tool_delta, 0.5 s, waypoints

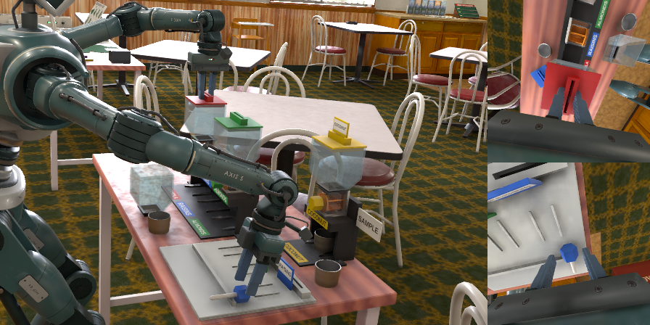R 55 617 1088, -24 97 -10, 36 -1 -93, 51. L -78 366 1693, 0 100 0, -92 0 -39, 18. Base. Camera 667, 3 31 95, 100 -8 0

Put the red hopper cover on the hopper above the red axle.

R503500522 L500500500500500500491 B500500500
